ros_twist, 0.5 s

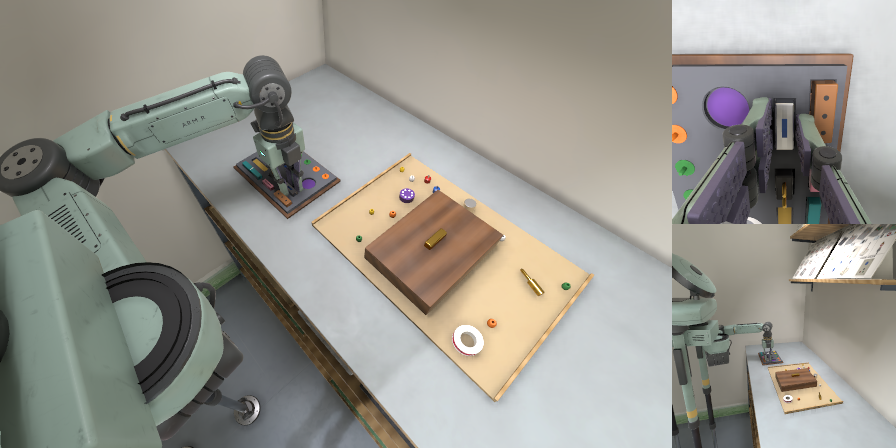R 526 299 38, 0 0 -100, -99 -11 0, 18. Base. Camera 330 -181 587, 32 48 -81, 81 -59 -3

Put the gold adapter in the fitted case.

twist: {linear: {x: 0.043, y: -0.089, z: 0.065}, angular: {x: 0.00, y: 0.00, z: -0.07}}
gripper: {position: 0.026}
cmd_vel: {linear: {x: 0.000, y: 0.000}, angular: {z: 0.000}}
